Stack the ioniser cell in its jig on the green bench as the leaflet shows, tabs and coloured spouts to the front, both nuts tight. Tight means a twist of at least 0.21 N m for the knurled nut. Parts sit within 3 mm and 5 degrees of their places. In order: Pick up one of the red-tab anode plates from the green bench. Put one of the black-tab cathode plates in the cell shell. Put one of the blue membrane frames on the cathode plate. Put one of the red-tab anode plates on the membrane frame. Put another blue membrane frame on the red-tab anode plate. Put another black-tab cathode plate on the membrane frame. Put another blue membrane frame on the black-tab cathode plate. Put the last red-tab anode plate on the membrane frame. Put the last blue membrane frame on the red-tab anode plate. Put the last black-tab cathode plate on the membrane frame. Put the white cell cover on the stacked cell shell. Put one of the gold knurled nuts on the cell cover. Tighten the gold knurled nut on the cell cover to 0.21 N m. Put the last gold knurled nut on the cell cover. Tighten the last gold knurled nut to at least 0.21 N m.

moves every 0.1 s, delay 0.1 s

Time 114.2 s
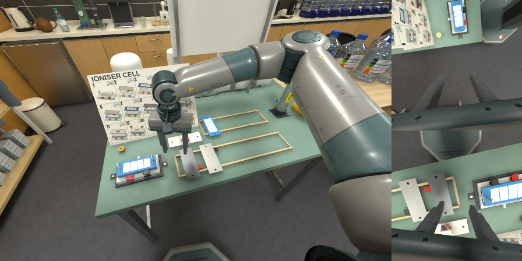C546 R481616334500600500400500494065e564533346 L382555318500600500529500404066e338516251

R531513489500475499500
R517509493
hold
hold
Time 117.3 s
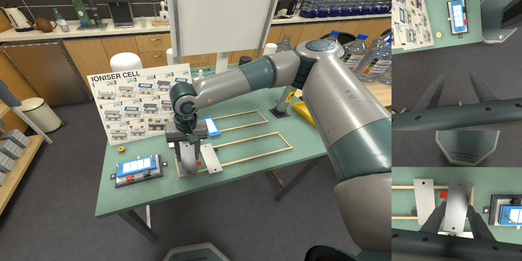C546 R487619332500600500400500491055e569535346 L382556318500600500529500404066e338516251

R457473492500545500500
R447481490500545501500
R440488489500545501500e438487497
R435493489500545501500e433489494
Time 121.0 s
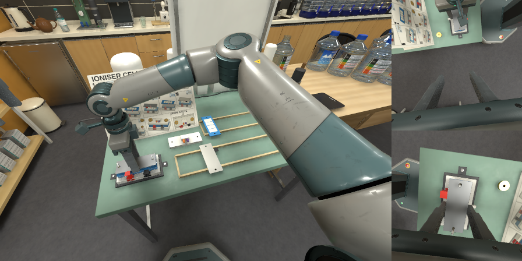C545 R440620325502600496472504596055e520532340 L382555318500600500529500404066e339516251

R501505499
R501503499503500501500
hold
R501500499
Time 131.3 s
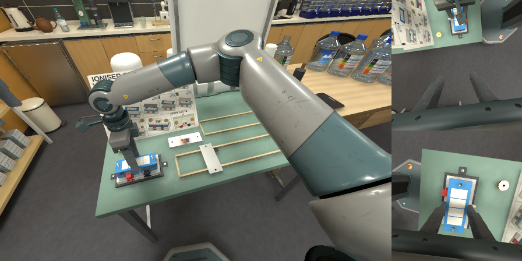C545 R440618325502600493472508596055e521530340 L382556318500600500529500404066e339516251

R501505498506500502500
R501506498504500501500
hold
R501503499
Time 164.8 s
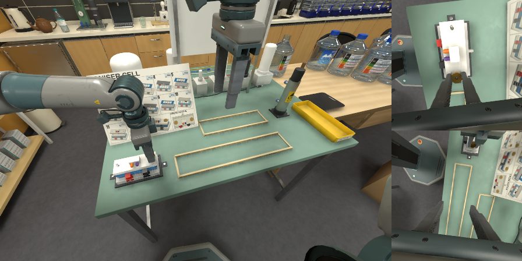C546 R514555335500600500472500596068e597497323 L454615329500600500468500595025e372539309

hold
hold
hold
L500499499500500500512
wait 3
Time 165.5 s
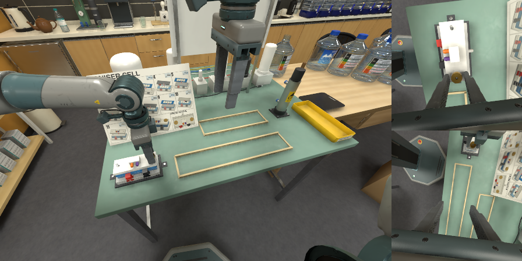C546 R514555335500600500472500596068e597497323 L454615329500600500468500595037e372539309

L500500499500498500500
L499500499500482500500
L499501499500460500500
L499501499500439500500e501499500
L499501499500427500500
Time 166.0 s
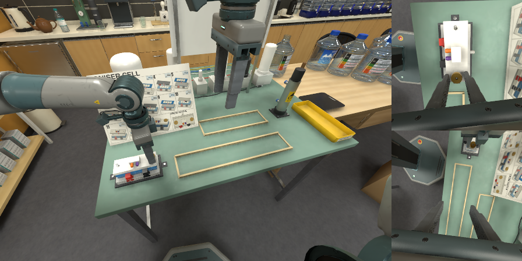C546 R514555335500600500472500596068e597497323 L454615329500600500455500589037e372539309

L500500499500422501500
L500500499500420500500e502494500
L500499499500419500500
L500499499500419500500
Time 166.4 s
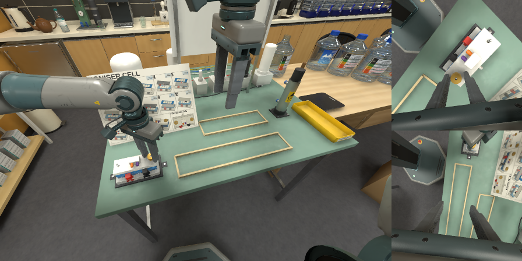C546 R514555335500600500472500596068e597497323 L454615329500600500405500532037e372539309

L500499499500419500500
L500499499500419500500e501497500
L500500499500419500500
L500499499500419500500
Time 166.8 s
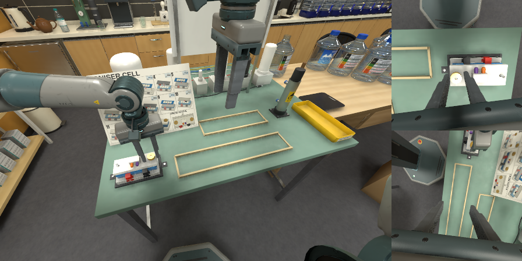C546 R514555335500600500472500596068e597497323 L453615329500600500419500441037e372537309

L500500499500419500500e502494500
L500500499500419500500
L500500499500419500500
L501499499500419500500
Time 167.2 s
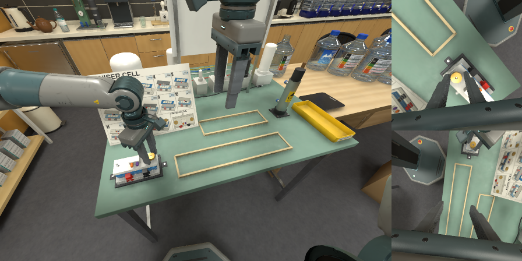C546 R514555335500600500472500596068e597497323 L453615329500600500480500402037e372535309

L500499499500419501500e503494501
L500499499500419501500
L500499499500419501500
L501500499501419500500
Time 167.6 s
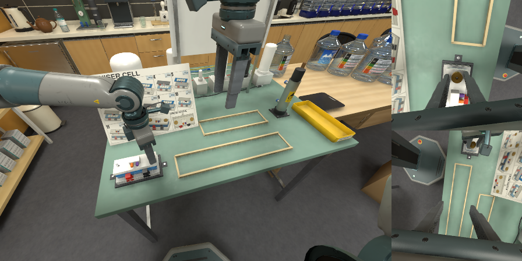C546 R514555335500600500472500596068e597497323 L453615329500600499560500420037e373534309

L501500499501419500500e501495500
L500500499501419500500
L500499499500419500500
L500499499500419500500e502494500
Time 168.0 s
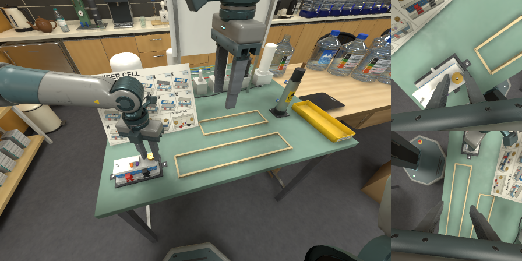C546 R514555335500600500472500596068e597497323 L454616329500600500600500502037e373532309

L500499499500419500500
L500499499500419500500
L500500499500419500500e502494500
L500500499500420500500
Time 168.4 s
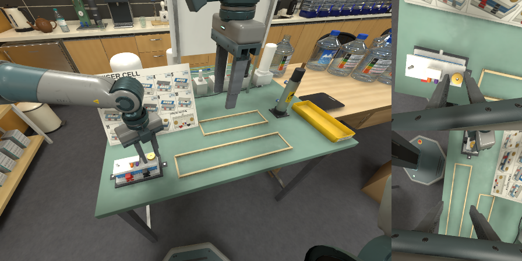C546 R514555335500600500472500596068e597497323 L454616329500600500572500569037e373531309

L500500499500436501500
L500499499500458500500
hold
L500499499500492500500
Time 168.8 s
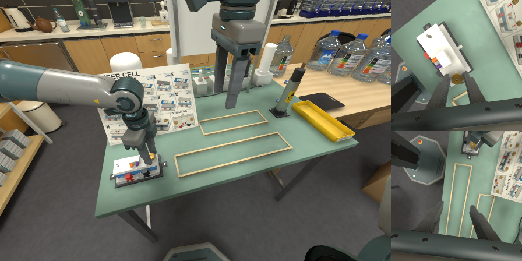C546 R514555335500600500472500596068e597497323 L453616329500600500506500600037e373529309

hold
hold
hold
L500499499500500500463
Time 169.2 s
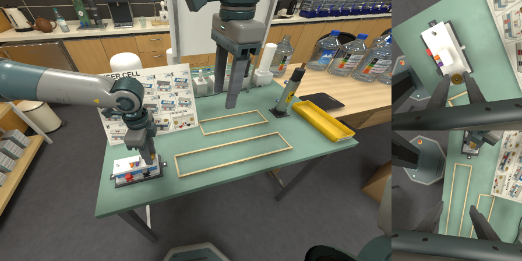C546 R514555335500600500472500596068e597497323 L453616329500600500502500600037e374529309

hold
hold
hold
L500499499500501500500
L500499499500516500500
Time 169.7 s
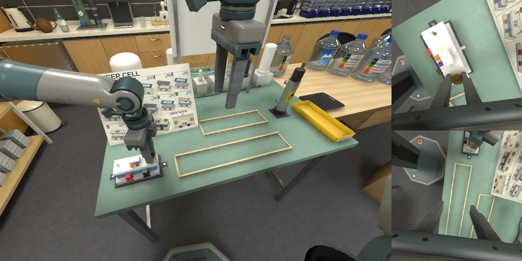C546 R514555335500600500472500596068e597497323 L453616329500600500502500600027e374529309

L500499499500538500500e501503501
L500499499500558500500
L500499499500569500500
L500499499500573500500e500506501
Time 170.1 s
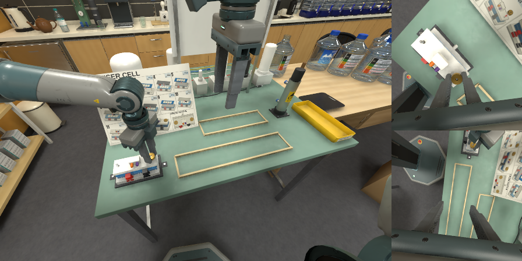C546 R514555335500600500472500596068e597497323 L454616329500600500539500592027e374529309

L500499499500575500500
L500499498500576500500
L500499498500577500500e500506501
L499499498500577500500
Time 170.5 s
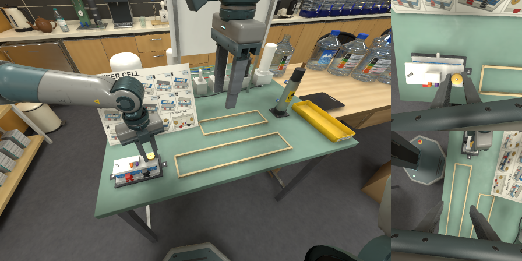C546 R514555335500600500472500596068e597497323 L454616329500600500596500529027e373532309

L499499498500576500500
L499499498500576500500
L498499498500576500500e499506500
L498499498500577500500
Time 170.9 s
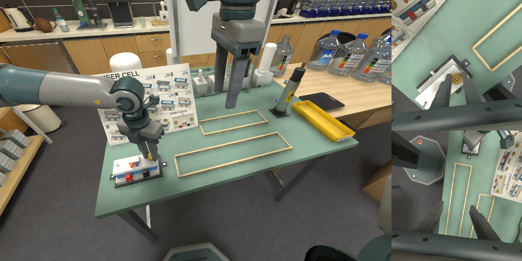C546 R514555335500600500472500596068e597497323 L454616329500600500592500461027e373533309

L498499498500577500500
L498499498500576501500e500505501
L498499498500576501500
L497499499500576501500
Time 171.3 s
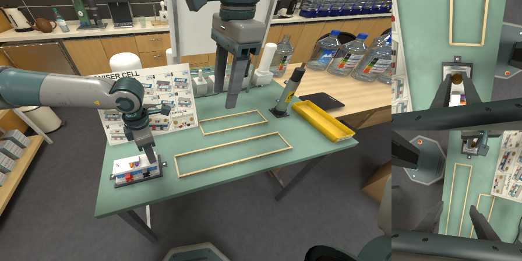C546 R514555335500600500472500596068e597497323 L454616329501600500536500407027e372535309

L497499499500576501500e501504501
L497499499500576501500
L497499499500576501500
L497499500500576501500e501504501
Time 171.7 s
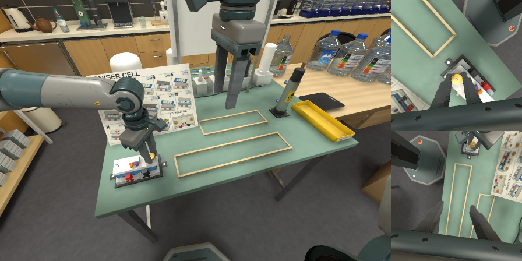C546 R514555335500600500472500596068e597497323 L454616329500600500450500413027e372537309

L497499500500576501500
L497499500500577500500
L498499500500577500500e499502500
L498499500500576500500
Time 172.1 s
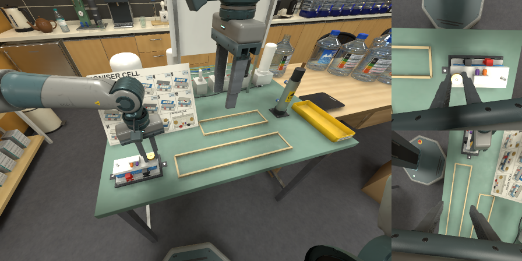C546 R514555335500600500472500596068e597497323 L454616329500600499406500466027e372538309

L498499500501576500500
L498499501501576500500
L499499501501576500500e499504500
L499499500501576500500
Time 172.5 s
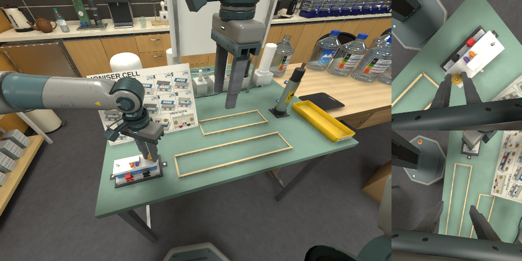C546 R514555335500600500472500596068e597497323 L454616329500600499410500543027e372539309

L499498500501576500500
L499498500500561500500
L500498500500539500500
hold
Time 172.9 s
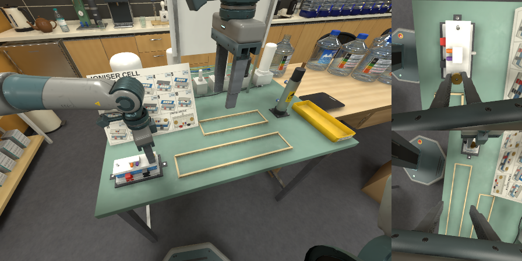C546 R514554335500600500472500596068e597497323 L454616329500600500466500594027e372540309

hold
hold
hold
L500498500500500500510
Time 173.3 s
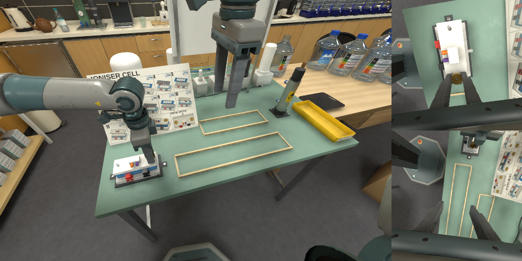C546 R514554335500600500472500596068e597497323 L454616329500600500472500596027e372540309

hold
L500499499
L500500498500483500500e500498500
L500500498500460500500
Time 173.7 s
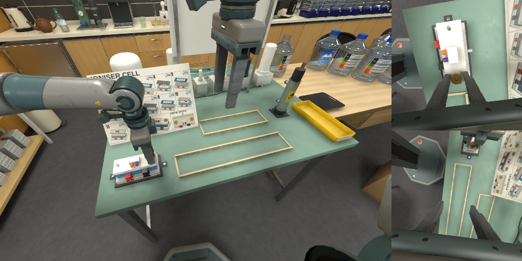C546 R514554335500600500472500596068e597497323 L454615329500600500471500596037e372540309

L500499499500439500500
L500499499500426500500e501497500
L500499499500421500500
L500499499500419500500
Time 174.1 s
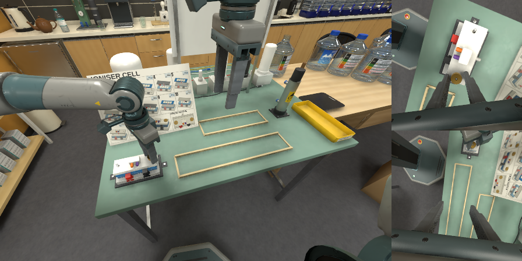C546 R514555335500600500472500596068e597497323 L454616329500600500423500563037e372540309

L500499499500419500500e502494500
L500499499500419500500
L500499499500419500500
L500499499500418500500
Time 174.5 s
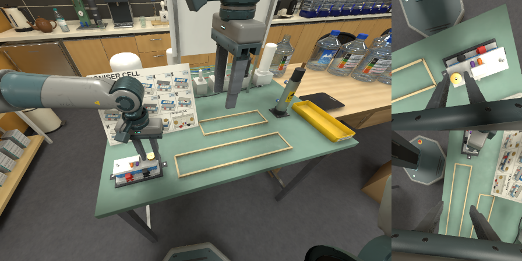C546 R514555335500600500472500596068e597497323 L454616329500600500403500474037e372537309

L500499499500418500500e501496500
L500499499500418500500
L500499499500418500500
L500500499500418500500e502495500
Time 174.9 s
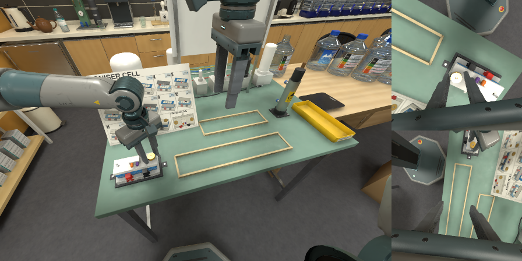C546 R514555335500600500472500596068e597497323 L453616329500600500447500415037e372537309

L500499499500418500500
L500499499500419500500
L500499499500419501500
L500499499500419501500e503493501
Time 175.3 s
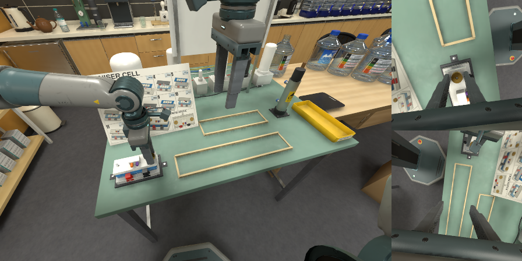C546 R514555335500600500472500596068e597497323 L453615329500600499539499408037e372535309

L500499499500418501500
L501499499501418500500
L501499499501418500500
L500499499501418500500e502496500
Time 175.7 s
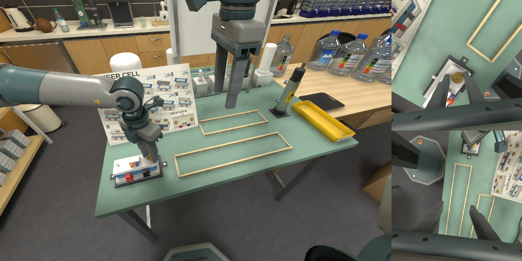C546 R514555335500600500472500596068e597497323 L454616329500600500595500469037e373533309

L500499499500418500500
L500499499500419500500e503492500
L500499499500419500500
L500499499500419500500
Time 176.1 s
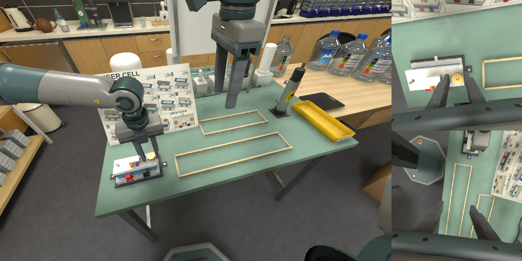C546 R514555335500600500472500596068e597497323 L453616329500600500586500551037e373531309

L500499499500418500500e503493500
L500499499500419500500
L500499499500435501500
L500499499500458500500
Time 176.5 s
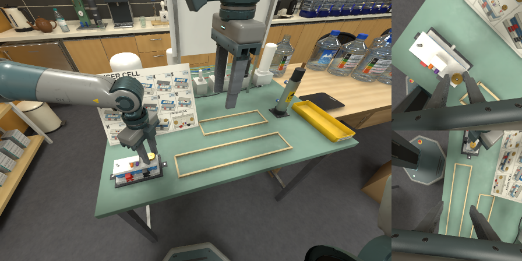C546 R514555335500600500472500596068e597497323 L453616329500600500529500596037e373529308

hold
hold
hold
hold
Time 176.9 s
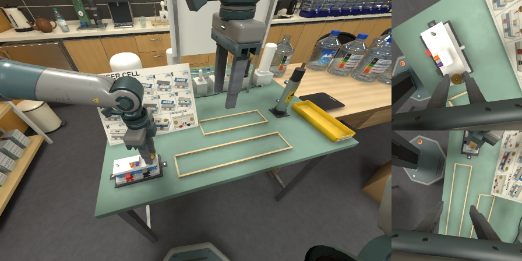C546 R514555335500600500472500596068e597497323 L453616329500600500503500600037e373528308

L501499499500500500463
hold
hold
hold
